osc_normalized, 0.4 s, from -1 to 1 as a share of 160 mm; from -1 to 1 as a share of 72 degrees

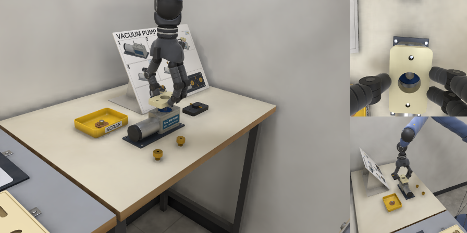R 795 -122 115, 1 0 -100, -96 -28 -1, 50, tips 0 -35 176, 15 37 178, -15 37 178. Base. Camera 71 351 444, 74 -53 -42, -56 -83 5

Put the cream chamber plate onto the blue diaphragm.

[0.001, -0.001, -0.014, -0.001, 0.001, -0.013, 0.54, 0.000, 0.000, 0.000, 0.000, 0.000, 0.000, 0.000, 0.000, 0.000, 0.000, 0.000, 0.000]
